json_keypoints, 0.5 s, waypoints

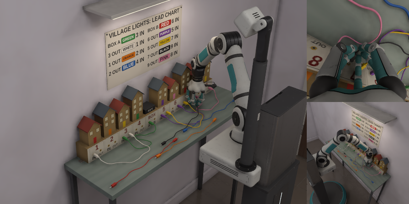R 556 -271 895, 3 0 -100, 30 95 1, 17, tips 0 -16 146, 16 -5 146, 9 13 147, -9 15 147, -15 -6 147. Base. Camera -800 1597 2229, 58 -64 -50, -74 -67 1
{"arm": {"points": [552.3, -271.4, 1015.1, 550.2, -288.8, 895.0, 561.2, -253.8, 895.4], "thumb": [0.0, -16.3, 146.2], "index": [15.6, -5.4, 146.4], "middle": [9.3, 12.7, 146.7], "ring": [-8.6, 14.5, 146.7], "little": [-15.2, -6.5, 146.9]}, "base": [0.0, 0.0, 0.000]}

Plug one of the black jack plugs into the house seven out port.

{"arm": {"points": [553.3, -271.6, 1024.1, 551.5, -288.3, 903.9, 562.0, -254.7, 904.3], "thumb": [0.0, -16.4, 146.2], "index": [15.7, -5.5, 146.3], "middle": [9.6, 12.9, 146.9], "ring": [-13.7, -5.5, 138.7], "little": [-8.3, 13.6, 138.0]}, "base": [0.1, 0.0, 0.000]}
